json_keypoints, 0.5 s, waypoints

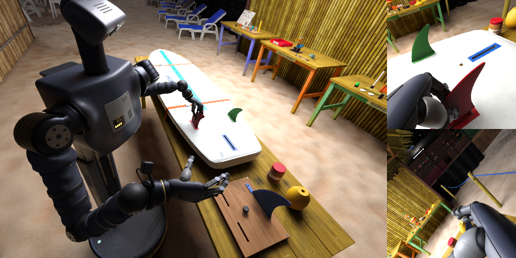R 488 -69 453, 15 98 -10, 99 -15 -1, 96, tips 15 -12 123, 21 106 124, 4 106 125, -13 107 122, -28 104 102. L 239 513 171, 18 -37 -91, -82 -56 7, 2, tips 15 -39 124, 21 -57 125, 4 -55 125, -13 -51 121, -28 -53 110. Base. Camera 555 -428 895, -25 73 -64, 91 40 9
{"right": {"points": [470.8, -187.0, 464.9, 431.0, -60.3, 453.5, 545.7, -77.4, 452.5], "thumb": [14.9, -12.0, 123.1], "index": [21.1, 105.6, 124.2], "middle": [3.9, 106.3, 125.3], "ring": [-12.5, 106.7, 121.6], "little": [-28.1, 104.4, 102.2]}, "left": {"points": [218.0, 557.0, 280.1, 230.2, 506.7, 171.3, 247.9, 518.8, 169.8], "thumb": [15.1, -39.4, 124.2], "index": [21.1, -56.8, 125.0], "middle": [4.3, -55.0, 124.8], "ring": [-12.7, -51.4, 121.3], "little": [-27.7, -53.2, 109.6]}, "base": [0.0, 0.0, 0.000]}

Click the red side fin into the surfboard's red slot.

{"right": {"points": [470.6, -187.4, 464.9, 430.8, -60.7, 453.6, 545.6, -77.8, 452.6]}, "left": {"points": [189.0, 534.9, 272.2, 222.8, 494.4, 163.9, 239.7, 505.4, 167.0], "thumb": [13.5, -52.8, 119.1], "index": [20.2, -48.1, 122.1], "middle": [4.2, -52.3, 123.3], "ring": [-11.9, -48.6, 120.1]}, "base": [0.1, 0.0, 0.000]}
